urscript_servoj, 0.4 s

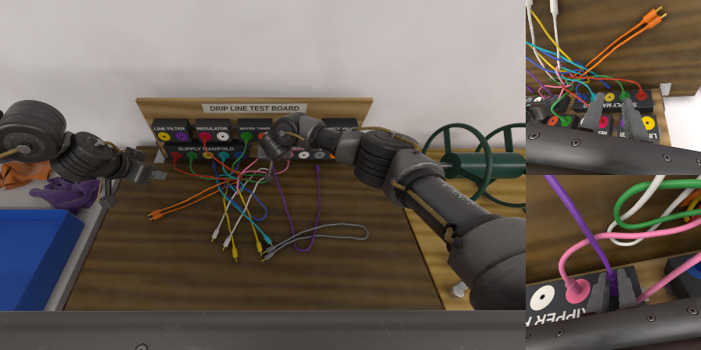R joints 66 3 -87 56 -53 -42 127, 672 -37 68, 50 0 -87, -1 100 -1, 14. L joints 84 61 -95 127 -58 -27 123, 491 295 217, 45 -22 -87, 43 90 0, 28. Torso joints 857. Base. Head 0 54. Camera 119 0 724, 59 0 -81, 0 -100 0
servoj([1.1511, 0.0464, -1.5158, 0.9839, -0.9203, -0.7340, 2.2092]) # right
rq_move(223) # right
servoj([1.4576, 1.0622, -1.6557, 2.2233, -1.0173, -0.4686, 2.1419]) # left
rq_move(189) # left
set_torso([0.857])
set_base([0.000, 0.000, 0.0000])
set_head([-0.0012, 0.9476])

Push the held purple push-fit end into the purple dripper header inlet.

servoj([1.1499, 0.0452, -1.5225, 0.9762, -0.8955, -0.7421, 2.2015]) # right
rq_move(255) # right
servoj([1.4552, 1.0588, -1.6556, 2.2109, -1.0133, -0.4631, 2.1336]) # left
